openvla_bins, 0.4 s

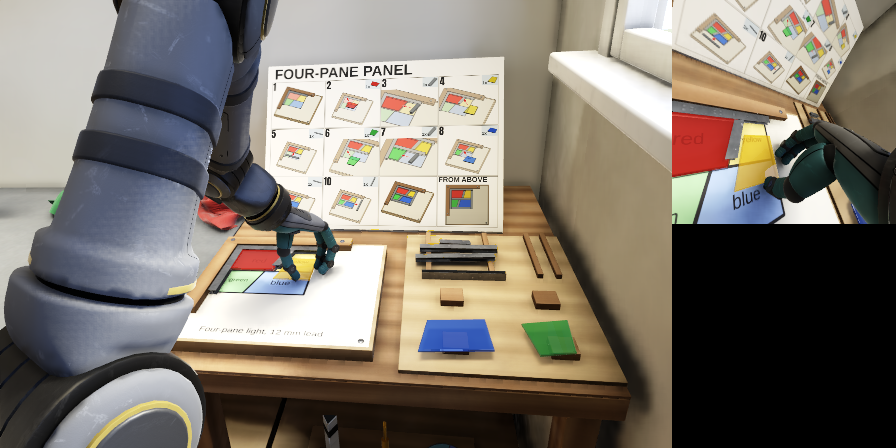R -41 65 735, 6 90 43, 85 -27 44, 27, tips 13 20 104, 20 60 105, 5 59 105. Base. Camera 1269, -7 -90 -44

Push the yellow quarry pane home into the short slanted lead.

128 123 137 128 128 128 96 128 128 129 128 128 128 128 128 128 128 128 128
